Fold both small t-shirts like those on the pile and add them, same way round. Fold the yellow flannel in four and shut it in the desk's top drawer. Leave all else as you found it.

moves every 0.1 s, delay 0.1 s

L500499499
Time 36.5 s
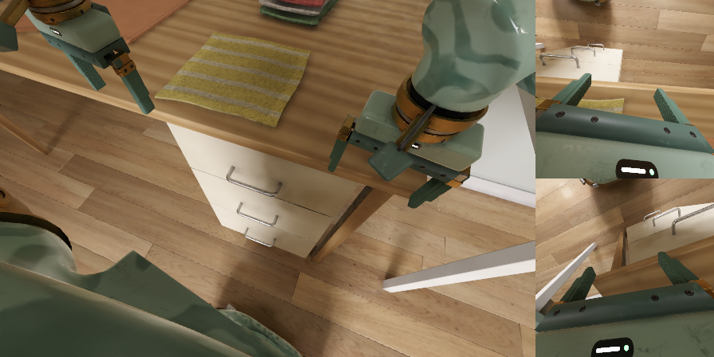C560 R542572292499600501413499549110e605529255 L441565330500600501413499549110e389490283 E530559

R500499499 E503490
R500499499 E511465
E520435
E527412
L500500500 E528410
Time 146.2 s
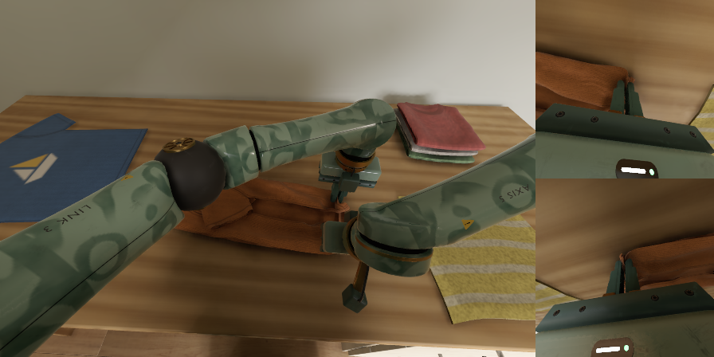C550 R540610300501592538400498508005e604527291 L545611327500600500599500484004e479555298 E503550

hold
R498489500498501500500 L496488500499499499500
R493475501498501501500 L492473500498499498500
R488467502498501501500 L488465501498499497500
R486466501498501501500 L485465501498499497500
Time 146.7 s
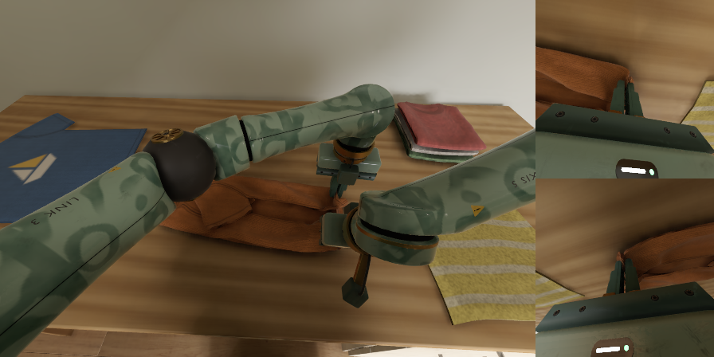C550 R538603300501593536401497510005e604524290 L543603327502600499599498485004e475553299 E503550

R484468502 L483467502498499498500
R482469503499500501500 L481469502498500498500
R479471503498500501500 L478470502497500497500
R476472503 L475471503497500497500
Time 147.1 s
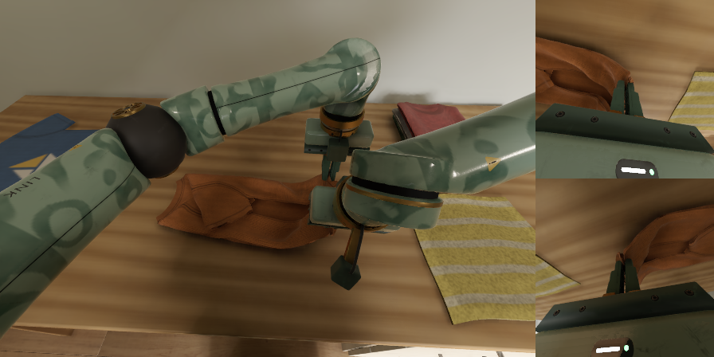C550 R531590301500594534401496510005e601516290 L536590328506600497599493485004e466546304 E503550

R474474503498500501500 L474474503497500498500
R473476504498500501500 L473475503498500498500
R472478504498500501500 L472478504498500497500
R470480504 L470479504498500497500
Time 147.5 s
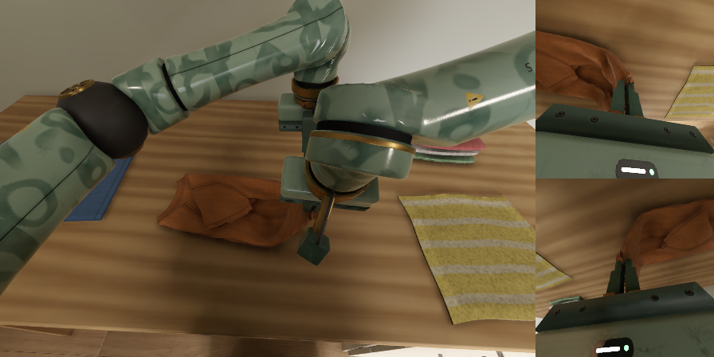C550 R520579303499595531401495511005e592510292 L525579330510599494598489486004e454541307 E503550

R468482504499500501500 L468482504497501497500
R468484504498500501500 L467484504497501497500
R467489504498500501500 L467488505498500497500
R466493505499500501500 L466493505498500497500
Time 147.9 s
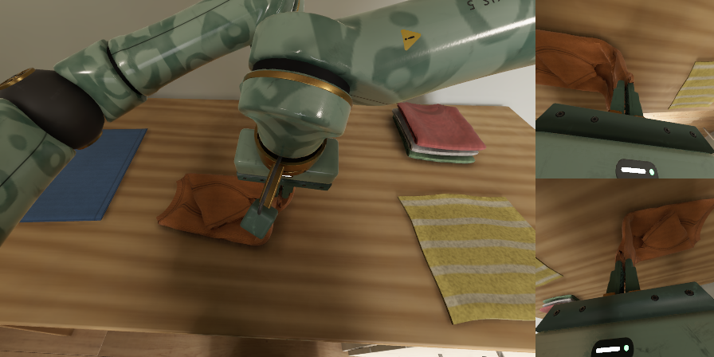C550 R506571305498596528401495511005e581506294 L511571332515598490598483486004e441538307 E503550

R465499505499500501500 L464500505498500497500
R465505505498500502500 L465505504497501497500
R466509505 L466509504497501498500
R467512504499499502500 L468512504498500497500
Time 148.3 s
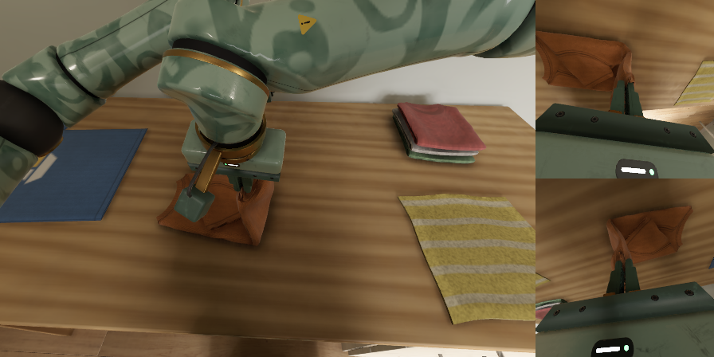C550 R491572307497597525401494511005e567506296 L496572334520597487597478485004e427540305 E503550

R468515504499499501500 L468515505498500497500
R471516504498500501500 L471516504498501497500
R483511502499500501500 L482511502
R495503500
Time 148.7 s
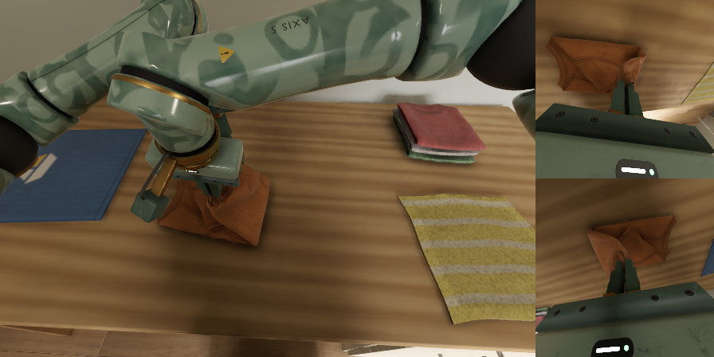C550 R479578308496597523401493511005e554512297 L483578336524596484595474486004e416546302 E503550

R501499499
hold
hold
hold
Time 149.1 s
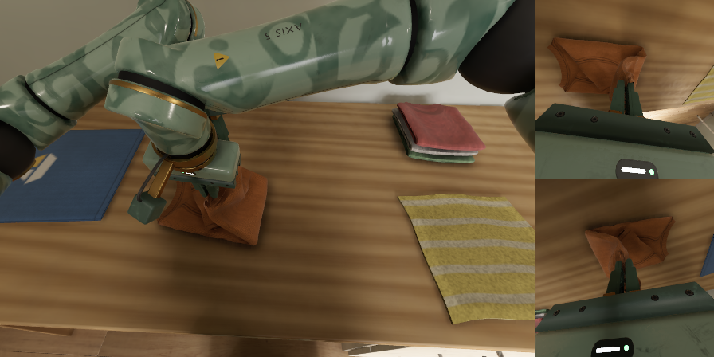C550 R478579308495597523401492511005e553512297 L482579336524596484595474485004e415547301 E503550

hold
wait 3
R498501500 L498500500
R487506502500501501500 L488506502499500499500
R476512504499501501500 L477513505499500498500
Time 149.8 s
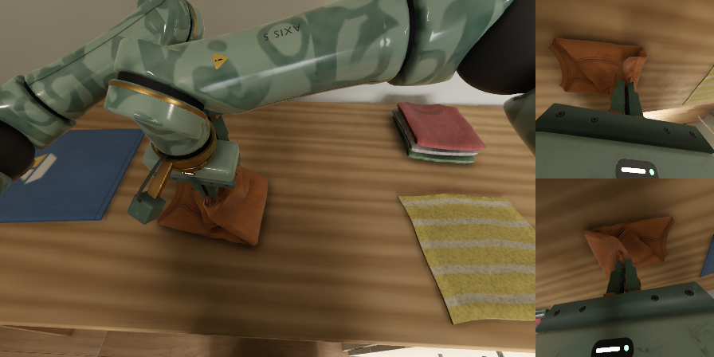C550 R477579309495597523401492511005e552513297 L482579336524596484595474485004e414547301 E503550

R471517504499500501500 L473518506499500497500
R473519504499500502500e478522500 L475520505499500497500
R478521504499501503500e482522500 L480520504499500498500
R482522504499501503500e485522500 L482522503499501498500
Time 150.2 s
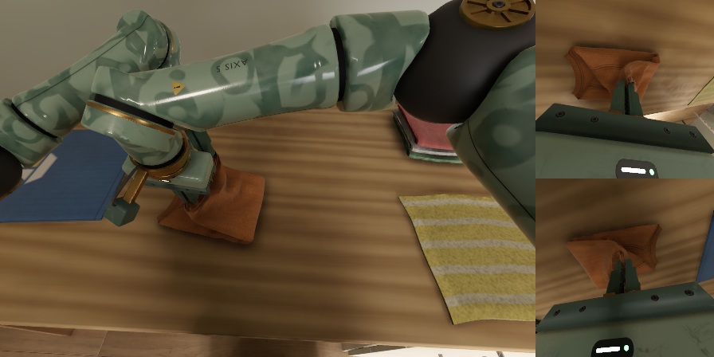C550 R466587310493598521401491512005e543519297 L471587338528594482594470486004e408553297 E503550

R483525503499501503500e488520499 L484524503499501498500
R484527502499501503500e489523499 L486526502498500497500
R487529502499501504500e492524500 L489528502498500497500
R490529501498500504500 L491528502498501498500
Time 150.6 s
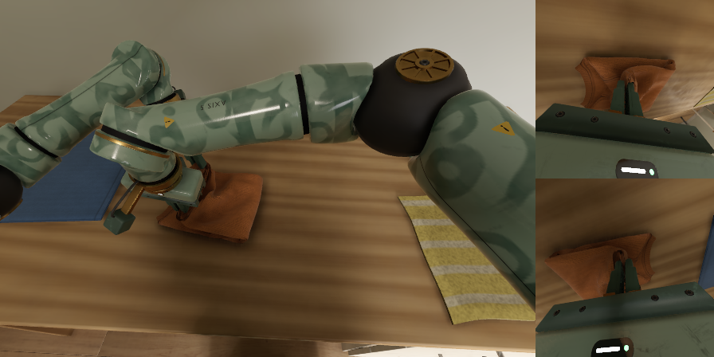C550 R459598312490598519402487514005e536529296 L464598339531593479593466486004e405559293 E503550

R495518501 L495517501
R498506500 L498505500
hold
hold
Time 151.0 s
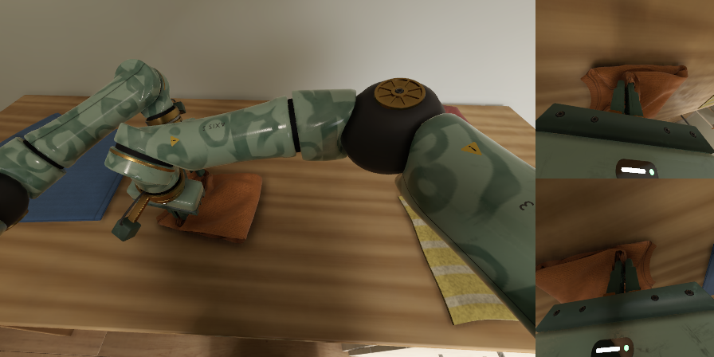C550 R457604312487598518402485514005e535535296 L462604340532592478592465486004e405564292 E503550

L500500500500500499500
hold
hold
L501499499
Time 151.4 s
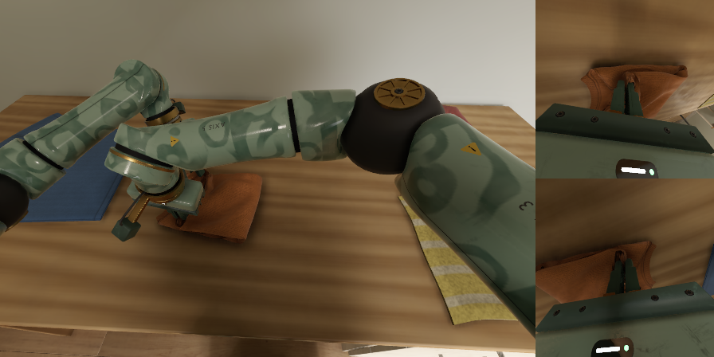C550 R457604312487598518402485514005e535535296 L462604340532592478592464486004e405564292 E503550

hold
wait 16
R501499499500500501525 L500500499501500503526
L500500499502499507500
R501500500500500502500 L501499500502499508500
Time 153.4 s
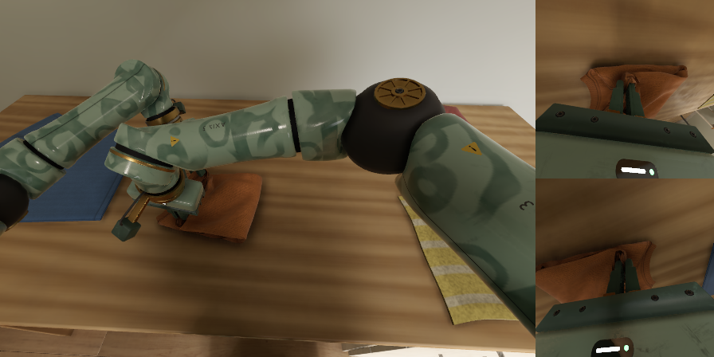C550 R457604312487598518402484514007e535535296 L462604340531593478593465486022e405564292 E503550

R501500500 L501499500502500508500
R501500499500500502500 L501500499502500508500
R501499499 L501499499502499507500
hold
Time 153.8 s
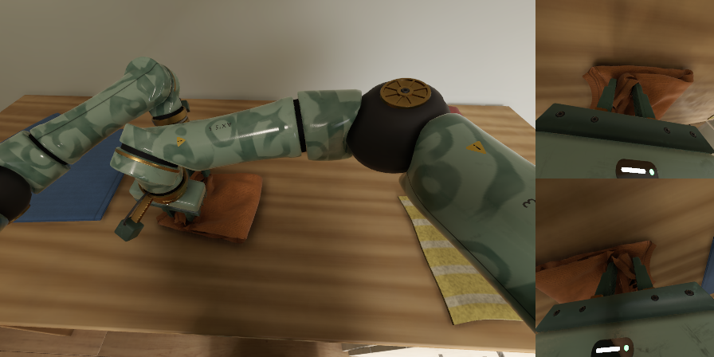C550 R457604312484597518403482514030e537535297 L463604340520596481596477486030e407561293 E503550

L500499500500500502500
hold
hold
hold
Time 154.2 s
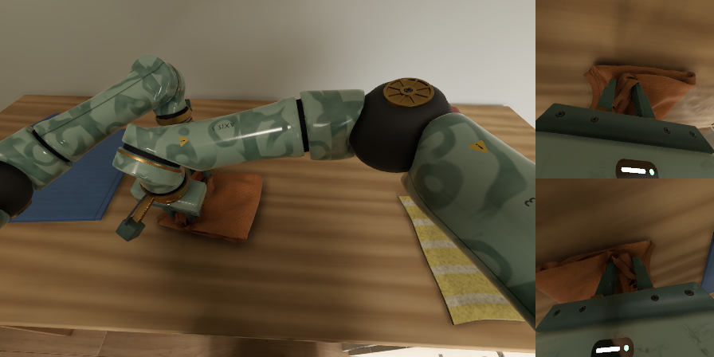C550 R457604312484597518403481514030e537535297 L463604340516597482597482486030e408560294 E503550

R496501500501500502500 L496502500501500506500
R493502501501500504500 L491504500503500513500
R491502501500500505500 L489503501503500516500
R490501501500500505500 L488502501503500515500
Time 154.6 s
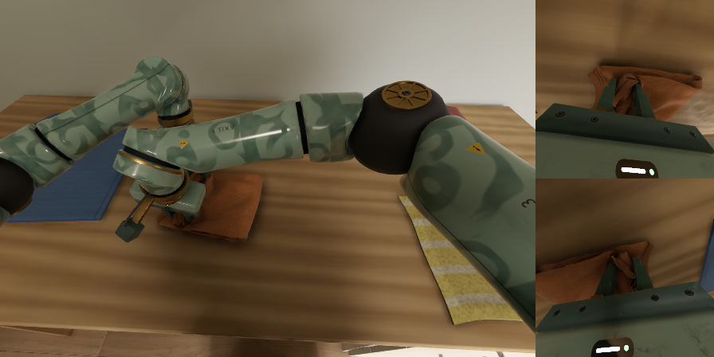C550 R456605312481597518403479514030e537536297 L461605340507598484599491486030e409559295 E503550

R487501501500500506500 L486501501502500512500
R483500502501500506500 L483500501501500509500
R481499503501500506500 L481500502500500507500
R481499502500500507500 L481500502500500506500
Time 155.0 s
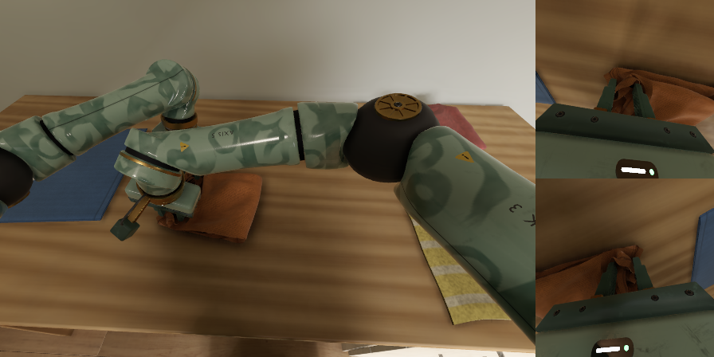C550 R450605313474595518405471514030e536539296 L455605341489598487599509486030e409556297 E503550

R485499501500500507500 L485500501500500506500
R490498501501500506500 L490498501501500506500
R496490500501501502500 L495490500501500502500
R501481499501501498500 L499480499500500498500
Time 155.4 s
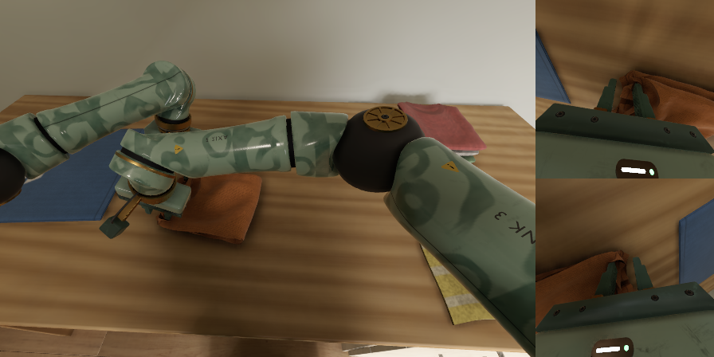C550 R444605314465592519408462514030e534542296 L448605342480597487597518486030e408554297 E503550

R505473498501500496500 L501472498500500496500
R508471497501500495500 L503470497500500496500
R513475497502501494500 L506475497500500496500
R516481496502501493500 L510482497500500495500
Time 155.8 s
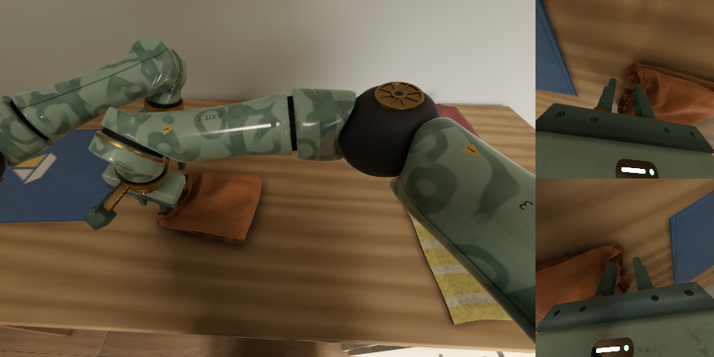C550 R446595313469593520407466514030e534534296 L449595341484598487598514486030e406548297 E503550

R522486495503500492500 L518486497501500495500
R529488494503500492500 L526487497502500495500
R536489493503501492500e520483504 L535489495501500495500
R541491492503501492500 L541491494501500495500
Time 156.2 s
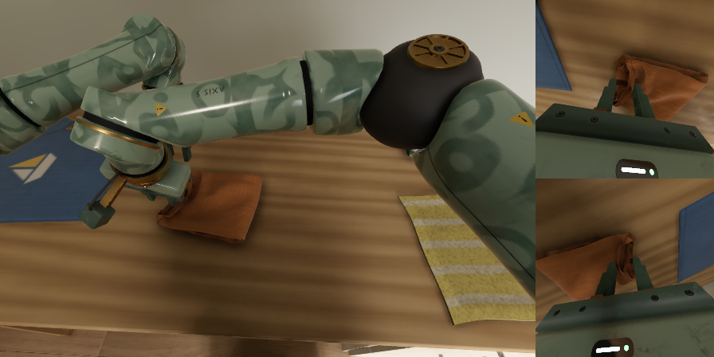C550 R455588312480595525404476513030e538525296 L456588340491599489599507486030e407544298 E503550

R546494491503501491500 L546494495502500495500
R547496491503501492500 L547496495502501495500
R531498494501501495500 L530497496
R512500498 L511499498
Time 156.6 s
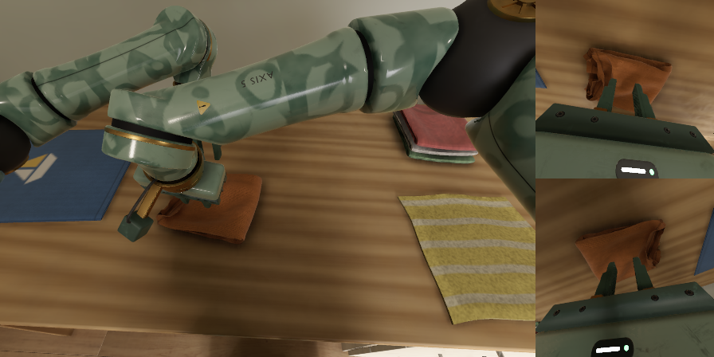C550 R473586309491595530402486514030e549518298 L475586338498600491599500485030e416544302 E503550

Le501504500
R499500499500500499500
hold
R501499499500501500506 L500499499500500500506
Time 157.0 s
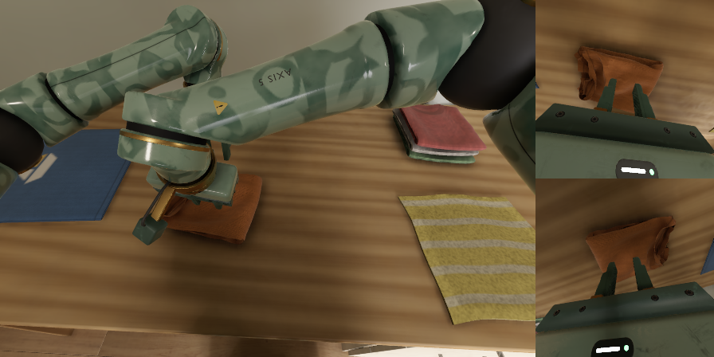C550 R476586308493595529402488514030e551517298 L477586338499600491599499485030e419545303 E503550

R501499498500507503500 L500499500
R502500497500514505500 L501499502499500500500
R502500496500517506500 L502500502498500501500
R502500496500517507500 L502500502
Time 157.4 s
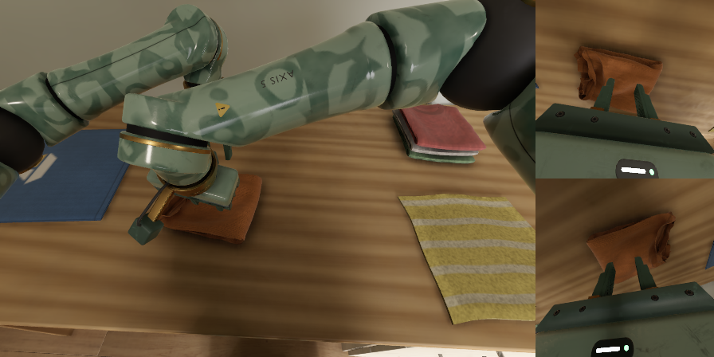C550 R476586307492595530404485524036e552517298 L478586338499600491599499485036e419545303 E503550

R502500496500517507500 L502499502499499501500
R502500496500518507500 L503499501
R503500496500518506500 L503500501499500501500
R503500497500517506500e503507502 L502500501498500501500
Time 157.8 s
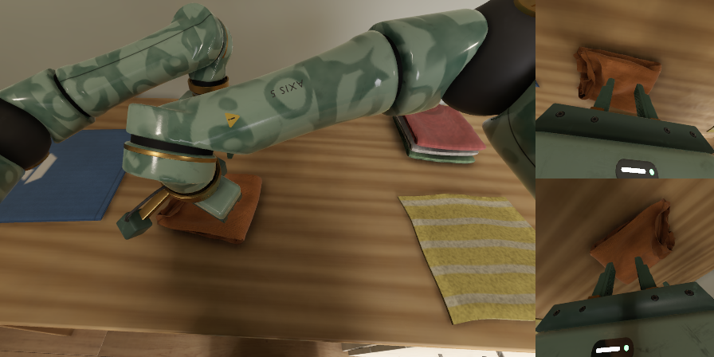C550 R477586306491594532416475548036e553519299 L478586339498599489599500486036e421544304 E503550

R502500497500517507500 L502499501
R502500497500517507500 L503500501499500500500
R502500497500517506500 L503500501499500500500
R502500497500517506500 L502500500499500501500
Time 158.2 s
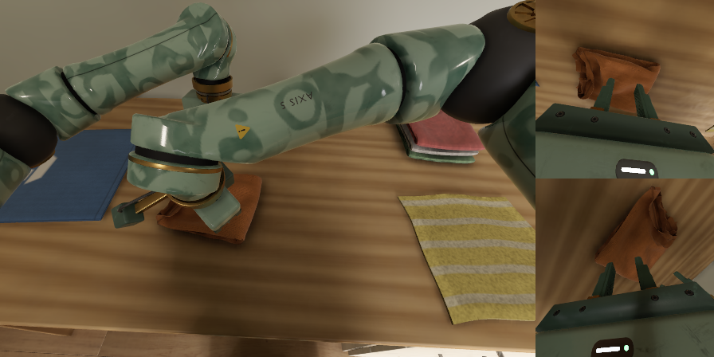C550 R478586305490594534431469565036e554522300 L479586340497599487599501486036e423543304 E503550

R503500497500517506500 L502500500499500501500
R503500497500517507500 L503500501499500501500
R503500497500517507500 L503500501498500501500
R503500498500518506500 L503500500
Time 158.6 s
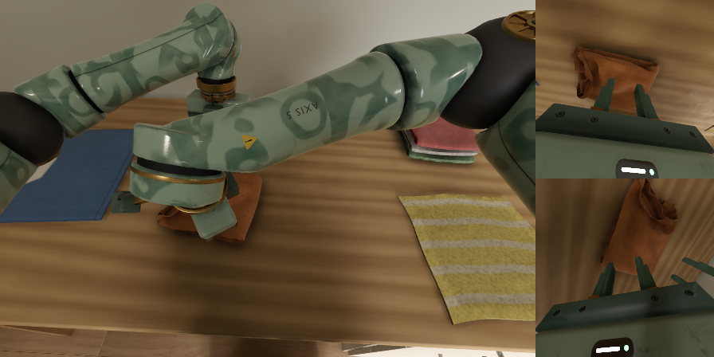C550 R479586304490593536456463582036e555524300 L481586340496599484599502486036e426543305 E503550

R502500498500517506500 L503500500499500500500
R502500498500517506500e502509502 L503500500499500500500
R503501498500517507500 L503500500499500501500
R503501498500517507500 L503500500499500501500
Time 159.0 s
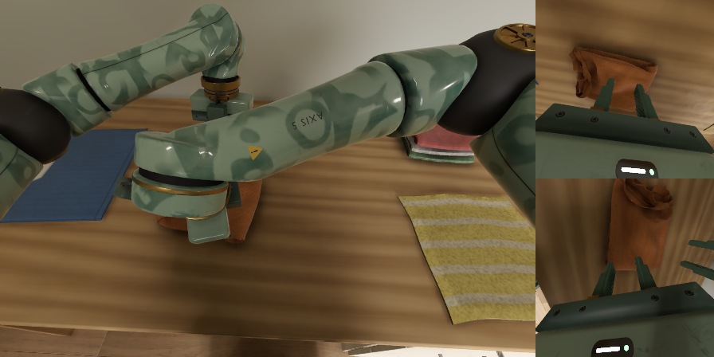C550 R481586303491592538483461590036e556526301 L482587341496598482599502486036e428543306 E503550

R503500499501517506500 L503499499499500501500
R502500499500517506500 L503500499499500501500
R502501499499517507500 L504500499
R503500499499517507500e501502500 L504500500
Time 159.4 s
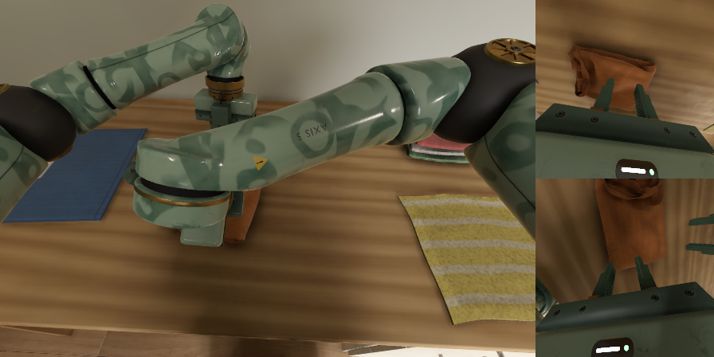C550 R482587303492591540507460591036e556529301 L483587341494598481599503486036e430542306 E503550

R504500499499517507500e500497499 L503500499500500501500
R503500499499517507500 L503500499
R503500500499517507500 L503500499
R503500500499517507500e503502501 L504501499500500501500
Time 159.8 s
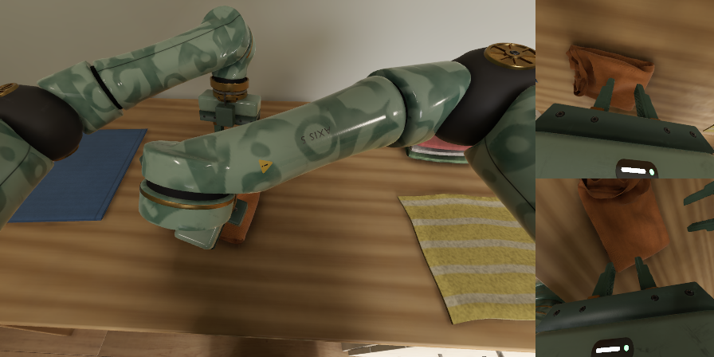C550 R483587303492591541538465586036e557530301 L485587341493598480599504486036e432542306 E503550

R503500500499517507500e502498500 L504501498
R504500500499517507500 L504500498501501501500
R504500500498517508500 L504500498
R503501499498517508500e504503501 L504501499
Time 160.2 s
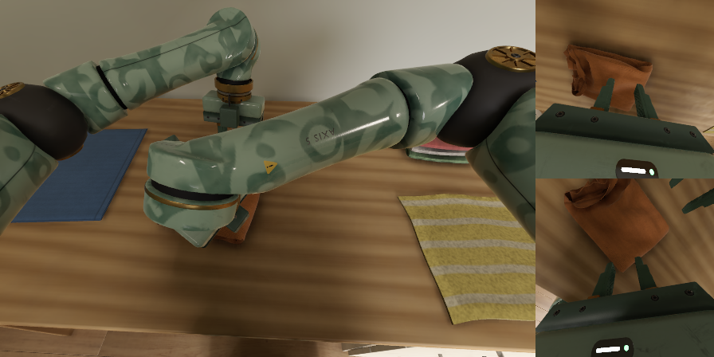C550 R484587303493591541562472574036e558530301 L486588340492598481599506485036e433542307 E503550

R503501500499517507500e502497500 L504500499500500501500
R503501500499516507500 L503500498501500501500
R503501499498516507500e504500500 L504500497
R504501500498517507500e503498500 L505502498500500501500
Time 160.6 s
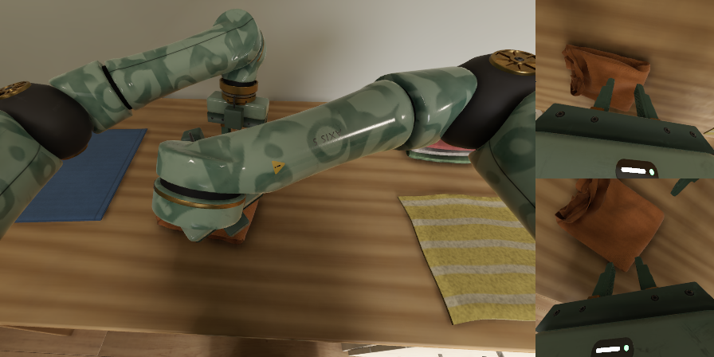C550 R486588303492591540581482556036e560532302 L488588340490598481599507485036e435542307 E503550

R504501501499517507500e505500501 L505501498
R504502501499517508500e505505501 L504501498501501501500
R503502500499517507500e505504501 L504501497
R503502500499517507500e503500500 L505502497501500501500
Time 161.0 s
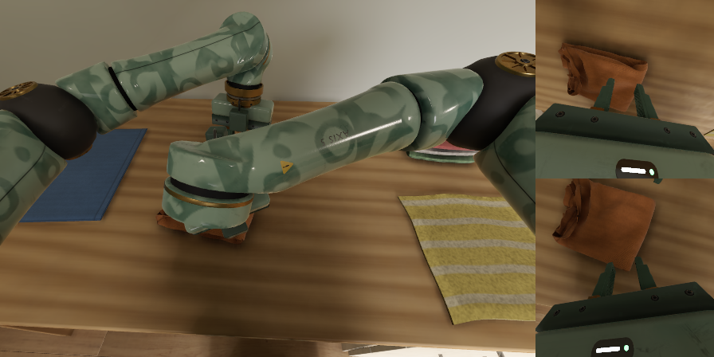C550 R487588304492591540594493534036e561532302 L490589339489598482598508484036e436542307 E503550

R503502500499517507500 L505503496
R504502501498516507500e505502500 L506503497500500501500
R504503501498516507500e505500500 L506503497501501501500
R504506501499516507500e504502500 L506506496502501501500
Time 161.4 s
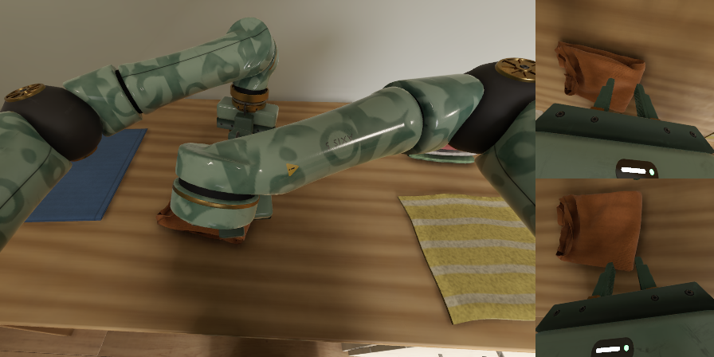C550 R489590304492592539599504510036e563533302 L492590338488598483598509484036e438542307 E503550

R503518502499516506500e502508501 L507518493503500502500
R503529503499514505500e501514501 L507529491505500503500
R502522502499508503500e500512500 L505522494
R501507500 L502507498
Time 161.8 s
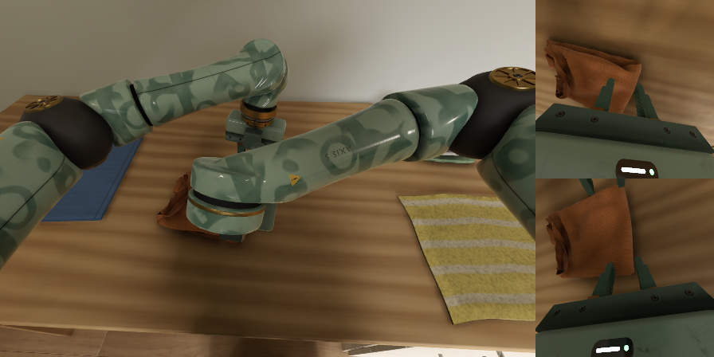C550 R490597305493592539598513486036e564536302 L495597335484598487598513484036e440547307 E503550

hold
hold
R498509499e495500500 L503509497
R496517497e491501500 L505517494
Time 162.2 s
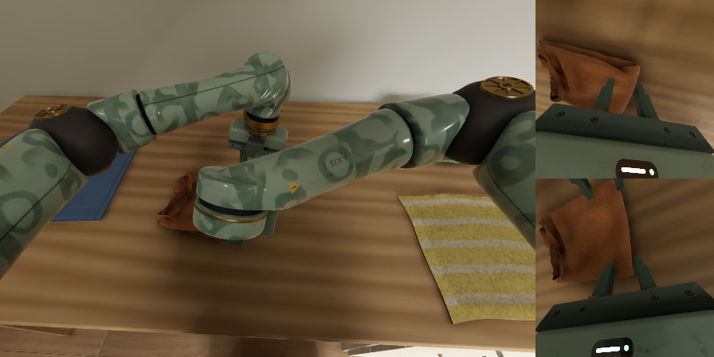C550 R491600306493592539598514484036e564537302 L495600335484598488598514484036e440549307 E503550

R496518497e492504500 L504518495
R499514499500500500500 L501515498
R500512499 L500513500
R500510499e497501500 L500511500
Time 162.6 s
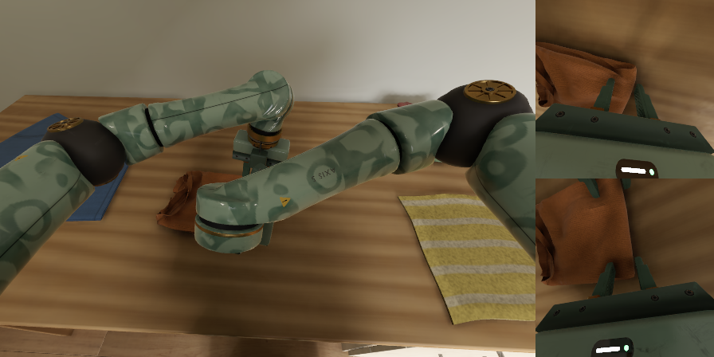C550 R489606305493592539598514484036e562539302 L497606334484598488598514484036e441554306 E503550

R500508499e497497500 L500508500
R500505500e497496500 L500506499
hold
hold
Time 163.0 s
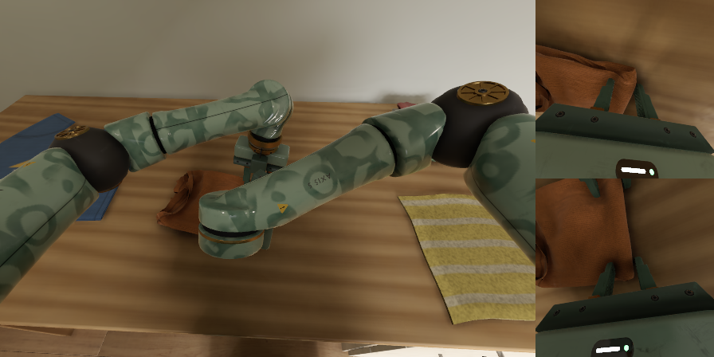C550 R489610305493592539598514484036e560538302 L497610334484598489598514484036e442556305 E503550

hold
hold
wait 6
R500502500499500499491 L499503500500500500491
hold
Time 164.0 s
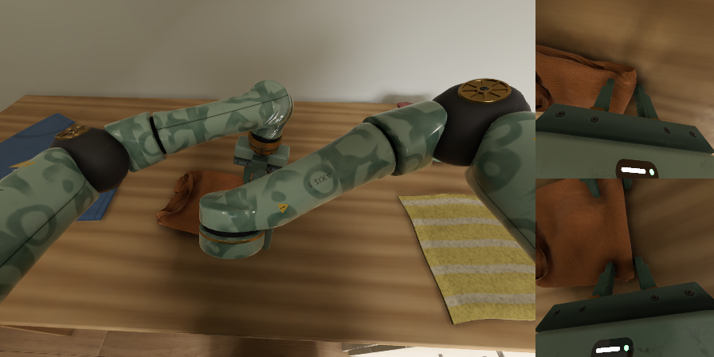C550 R489609305493592539598515484036e560538302 L497610334484598489598514484036e442556305 E503550

R501502500500500499491 L500503499499500499491
hold
R502503500499500499491 L500504499499500500491
hold
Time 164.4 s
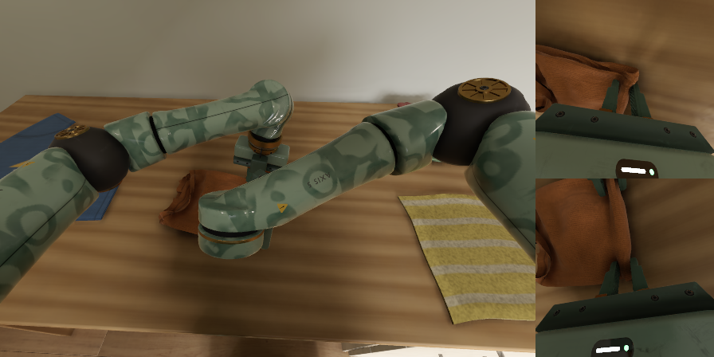C550 R489609305493591540598515484020e560538302 L497610334484598489598514484021e442556305 E503550

R501503500499500499494 L500504500500500500494
hold
R501504500500501500496 L499505499500500499496
hold
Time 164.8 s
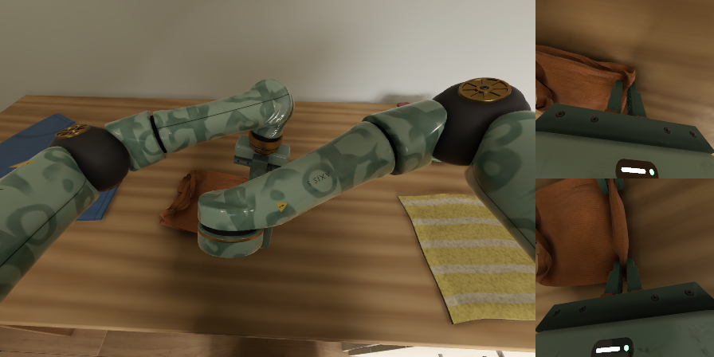C550 R489609305493592539598514485009e560538302 L497609334483598489598515484011e442556306 E503550

R501503500499500499500
hold
R501503500499500499497 L499505500499500500496
hold
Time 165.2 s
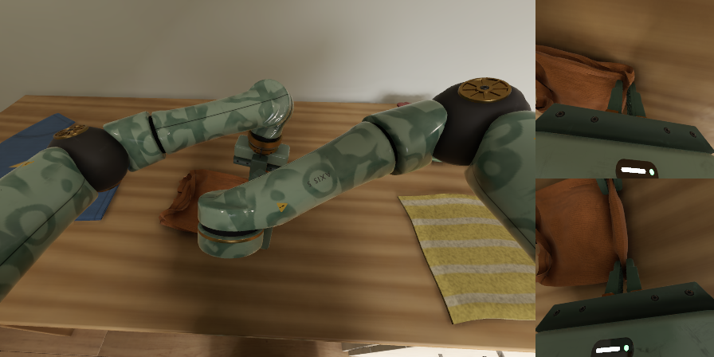C550 R489609305493592539598514484008e560538302 L497609334484598489598514485009e441556306 E503550

R501503500500500500497 L500505499
hold
hold
R501503500499500499500
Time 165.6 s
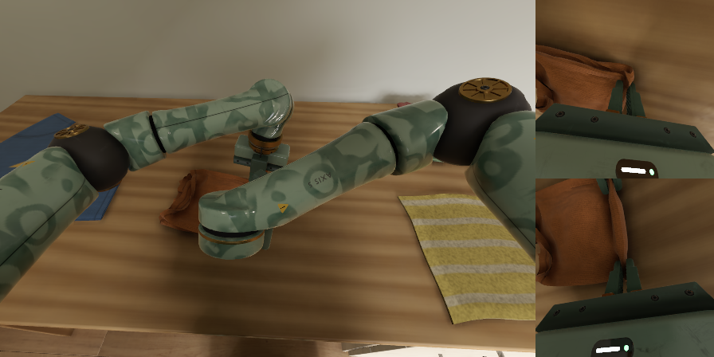C550 R489609305493592539598515484008e560538302 L497609334484598489598514484009e442556306 E503550

hold
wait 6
R499491501500502499500 L496492500499502500500
R496478501500503499500 L494478500499504500500
R494470501500504500497 L493470500500504500500
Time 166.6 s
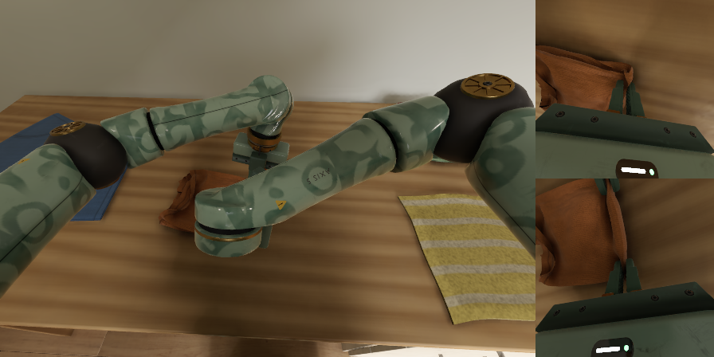C550 R489606305494592540597514482007e560536302 L496606334483598489597514482007e441555305 E503550

R495468500500504500500 L494467500500503500500
R496468500499503499500 L494467500499503499497
R496468501 L494468501
R495468501500500498500 L495468502499500498500
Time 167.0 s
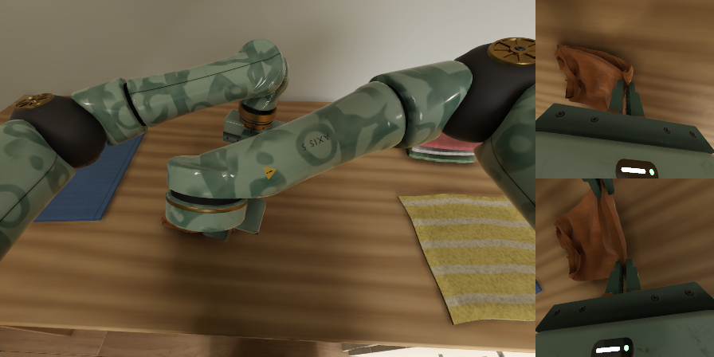C550 R487593305496592539597513478007e558528301 L493593334484598489597513478007e438545307 E503550

R496468501500500497500 L496468501500499497500
R496467502499500497500 L495467501500499497500
R497468502499499497500 L496468502499500498500
R499468501499498496500 L498468502498499497500
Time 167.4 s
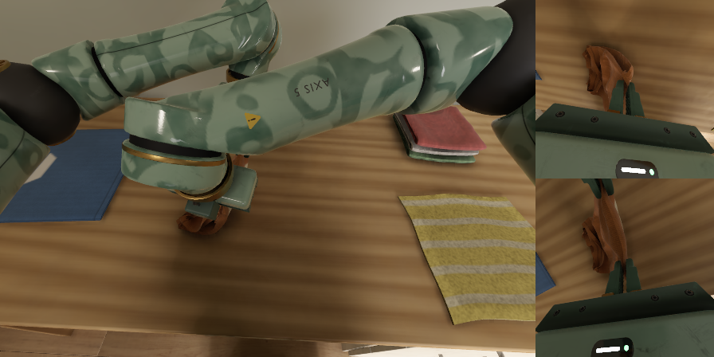C550 R485579306500592538597509478007e556519299 L492579335488599489597509479007e435536307 E503550

R501468501499497496500 L500468502499497496500
R505467501499495495500 L502467502499494495500
R510466501499493494500 L505465502498493494500
R514467500498493493500 L508467502498493493500
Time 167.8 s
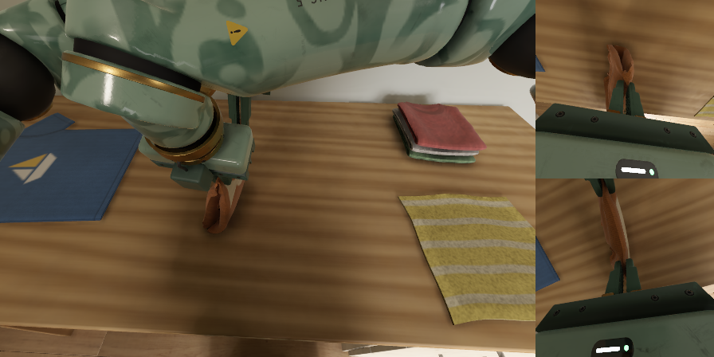C550 R486565307504593537599502484007e556509296 L492565336495599486599502484007e434526306 E503550

R517470500498493493500 L508470502499492493500
R517477501499491493500 L506477502499491493500
R516484501499490493500 L504483501499490494500
R515490502500489494500 L502490501500488495500
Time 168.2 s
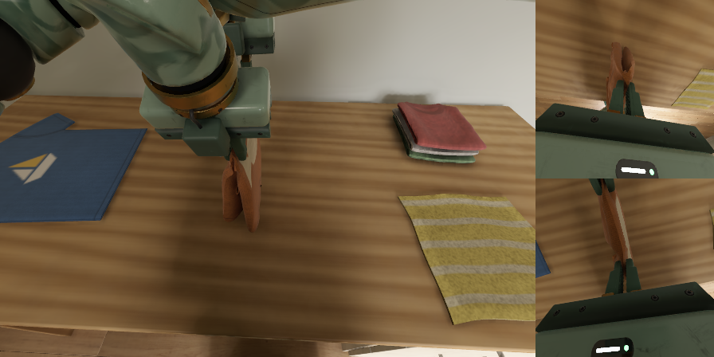C550 R493553307509593536600492497007e560499292 L495554337507599485600492496007e434520305 E503550

R515492503501487495500 L501492502501487495500
R516493503501486495500 L501493501501486495500
R517494504501486495500 L501494501500486495500
R516495504501486495500 L500495501501486495500
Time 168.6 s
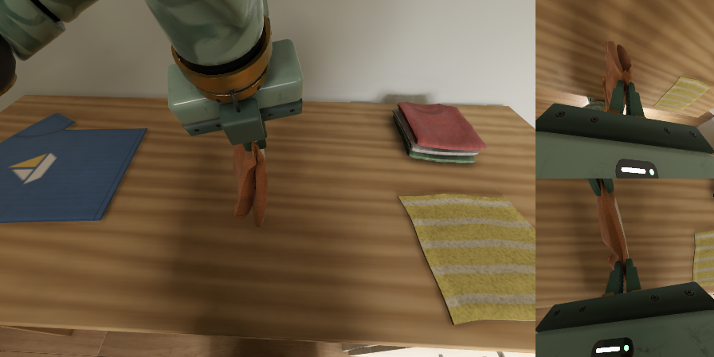C550 R500550309508592539598484516007e567495290 L495550338517598488598485516006e430519304 E503550

R516495505501486495500 L500496501501486495500
R516496505501485495500 L500496500501486495500
R516496506501485495500 L501496501500486495500
R515496506501486495500 L501496501500485495500
